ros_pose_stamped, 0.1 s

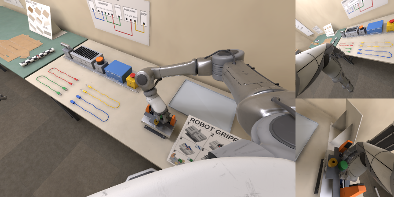R 413 -183 126, -5 -2 -100, -96 -29 5, 42, tips 14 21 134, 26 79 135, 6 79 135, -11 44 71. L 473 399 372, 0 0 -100, -100 0 0, 104, tips 9 10 133, 25 -112 135, 6 -113 135, -11 -113 131. Base. Camera 124 -20 733, 56 -18 -81, -30 -95 0
right_pose: {position: {x: 0.4134, y: -0.1827, z: 0.1260}, orientation: {x: 0.802, y: -0.597, z: -0.015, w: 0.021}}
right_gripper: {position: 0.0419}
right_thumb: {thumb_x: 0.0137, thumb_y: 0.0206, thumb_z: 0.1337}
right_index: {index_x: 0.0256, index_y: 0.0786, index_z: 0.1354}
right_middle: {middle_x: 0.0065, middle_y: 0.0787, middle_z: 0.1350}
right_ring: {ring_x: -0.0106, ring_y: 0.0437, ring_z: 0.0710}
left_pose: {position: {x: 0.4726, y: 0.3994, z: 0.3722}, orientation: {x: 0.707, y: -0.707, z: -0.001, w: 0.001}}
left_gripper: {position: 0.1037}
left_thumb: {thumb_x: 0.0088, thumb_y: 0.0099, thumb_z: 0.1331}
left_index: {index_x: 0.0249, index_y: -0.1124, index_z: 0.1349}
left_middle: {middle_x: 0.0065, middle_y: -0.1126, middle_z: 0.1353}
left_ring: {ring_x: -0.0113, ring_y: -0.1132, ring_z: 0.1313}
base: {forward: 0.0000, left: 0.0000, turn_left: 0.000}

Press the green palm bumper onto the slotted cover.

right_pose: {position: {x: 0.4140, y: -0.1832, z: 0.1319}, orientation: {x: 0.802, y: -0.597, z: -0.016, w: 0.022}}
right_gripper: {position: 0.0438}
right_thumb: {thumb_x: 0.0137, thumb_y: 0.0187, thumb_z: 0.1349}
right_middle: {middle_x: 0.0063, middle_y: 0.0789, middle_z: 0.1355}
right_ring: {ring_x: -0.0106, ring_y: 0.0437, ring_z: 0.0711}
left_pose: {position: {x: 0.4729, y: 0.3994, z: 0.3721}, orientation: {x: 0.707, y: -0.707, z: -0.001, w: 0.000}}
